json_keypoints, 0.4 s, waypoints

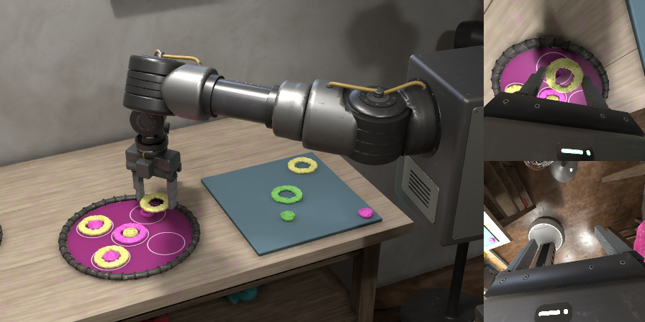R 447 -378 327, 0 0 -100, 0 -100 0, 110. L 512 542 46, 0 0 -100, -68 -74 1, 71. Camera -933 779 1010, 82 -25 -51, -29 -96 -1
{"right": {"points": [447.5, -378.3, 446.9, 447.5, -313.2, 327.0, 447.5, -443.2, 326.9]}, "left": {"points": [512.4, 542.8, 166.4, 481.1, 509.1, 46.6, 542.5, 575.6, 46.1]}}

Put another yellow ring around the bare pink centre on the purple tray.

{"right": {"points": [447.8, -378.5, 446.9, 447.8, -313.5, 326.9, 447.7, -443.5, 326.9]}, "left": {"points": [520.2, 561.0, 162.2, 489.7, 527.8, 42.1, 550.0, 595.1, 42.2]}}
